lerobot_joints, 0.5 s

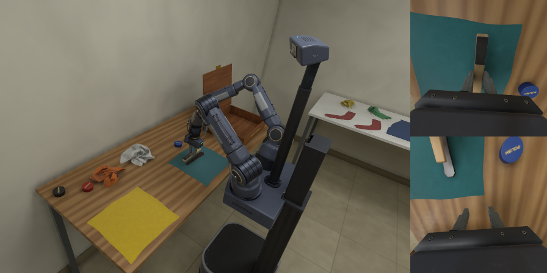R joints 1 49 9 81 -33 57 -65, 557 -174 103, 0 0 -100, 100 0 0, 45. L joints -20 55 3 91 -30 45 -45, 482 22 61, 0 0 -100, 100 -1 0, 21. Torso joints 592. Base. Camera -204 1045 1006, 43 -72 -55, -82 -57 11
{"right_j1.pos": 1.4, "right_j2.pos": 49.3, "right_j3.pos": 9.2, "right_j4.pos": 80.7, "right_j5.pos": -32.7, "right_j6.pos": 56.7, "right_j7.pos": -65.3, "right_grip.pos": 41, "left_j1.pos": -19.8, "left_j2.pos": 55.5, "left_j3.pos": 2.6, "left_j4.pos": 91.1, "left_j5.pos": -30.1, "left_j6.pos": 45.0, "left_j7.pos": -45.4, "left_grip.pos": 19, "t1.pos": 592.4, "forward.pos": 0.0, "left.pos": 0.0, "turn_left.pos": 0.0}

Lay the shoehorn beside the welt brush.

{"right_j1.pos": 1.4, "right_j2.pos": 49.3, "right_j3.pos": 9.2, "right_j4.pos": 80.7, "right_j5.pos": -32.7, "right_j6.pos": 56.7, "right_j7.pos": -65.3, "right_grip.pos": 41, "left_j1.pos": -21.1, "left_j2.pos": 58.0, "left_j3.pos": 2.4, "left_j4.pos": 89.7, "left_j5.pos": -30.2, "left_j6.pos": 44.2, "left_j7.pos": -43.8, "left_grip.pos": 16, "t1.pos": 592.4, "forward.pos": -0.1, "left.pos": -0.1, "turn_left.pos": 0.0}
